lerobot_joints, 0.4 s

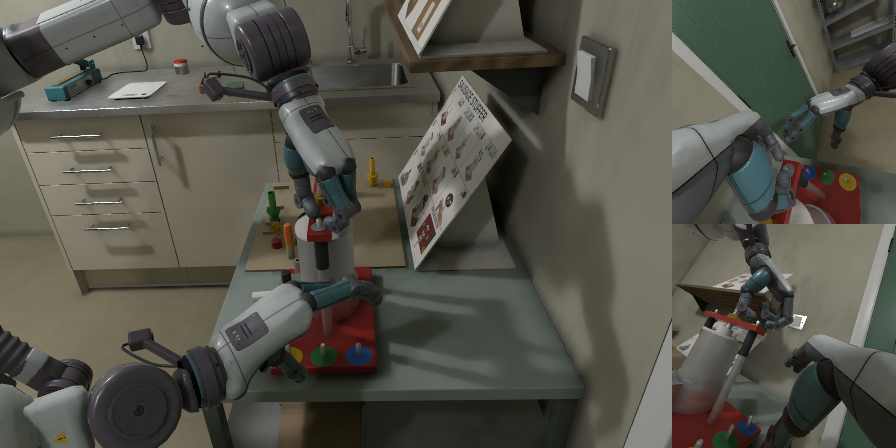R joints 85 67 -69 104 39 2 46, 823 -255 974, 54 51 -67, 63 28 72, 119, tips 21 -14 152, 30 130 154, 6 130 154. L joints 138 18 -107 85 98 -46 18, 816 -142 1074, 1 0 -100, -65 76 0, 8, tips 24 -38 133, 26 -79 135, 8 -54 92. Torso joints 409. Base. Camera 875 -734 1419, -6 86 -51, 100 4 -6
{"right_j1.pos": 85.3, "right_j2.pos": 67.2, "right_j3.pos": -68.6, "right_j4.pos": 103.5, "right_j5.pos": 38.7, "right_j6.pos": 1.5, "right_j7.pos": 46.3, "right_grip.pos": 100, "right_thumb_x.pos": 21.3, "right_thumb_y.pos": -13.7, "right_thumb_z.pos": 151.9, "right_index_x.pos": 29.9, "right_index_y.pos": 129.7, "right_index_z.pos": 153.6, "right_middle_x.pos": 5.8, "right_middle_y.pos": 130.3, "right_middle_z.pos": 154.5, "left_j1.pos": 138.3, "left_j2.pos": 18.5, "left_j3.pos": -106.9, "left_j4.pos": 84.8, "left_j5.pos": 97.7, "left_j6.pos": -45.6, "left_j7.pos": 17.9, "left_grip.pos": 7, "left_thumb_x.pos": 24.3, "left_thumb_y.pos": -37.6, "left_thumb_z.pos": 133.2, "left_index_x.pos": 26.3, "left_index_y.pos": -78.7, "left_index_z.pos": 135.0, "left_middle_x.pos": 8.1, "left_middle_y.pos": -54.0, "left_middle_z.pos": 92.3, "t1.pos": 409.0, "forward.pos": 0.0, "left.pos": 0.0, "turn_left.pos": 0.0}

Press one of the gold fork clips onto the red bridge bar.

{"right_j1.pos": 85.6, "right_j2.pos": 67.3, "right_j3.pos": -68.7, "right_j4.pos": 103.6, "right_j5.pos": 38.8, "right_j6.pos": 1.5, "right_j7.pos": 46.4, "right_grip.pos": 100, "right_thumb_x.pos": 21.2, "right_thumb_y.pos": -13.5, "right_thumb_z.pos": 151.9, "right_index_x.pos": 30.0, "right_index_y.pos": 129.5, "right_index_z.pos": 153.6, "right_middle_x.pos": 5.7, "right_middle_y.pos": 130.2, "right_middle_z.pos": 154.5, "left_j1.pos": 139.6, "left_j2.pos": 18.5, "left_j3.pos": -106.3, "left_j4.pos": 84.5, "left_j5.pos": 99.2, "left_j6.pos": -46.9, "left_j7.pos": 17.2, "left_grip.pos": 7, "left_thumb_x.pos": 24.2, "left_thumb_y.pos": -37.8, "left_thumb_z.pos": 133.1, "left_index_x.pos": 26.4, "left_index_y.pos": -79.1, "left_index_z.pos": 134.7, "left_middle_x.pos": 8.0, "left_middle_y.pos": -54.0, "left_middle_z.pos": 92.5, "t1.pos": 407.8, "forward.pos": 0.2, "left.pos": 0.1, "turn_left.pos": 0.0}
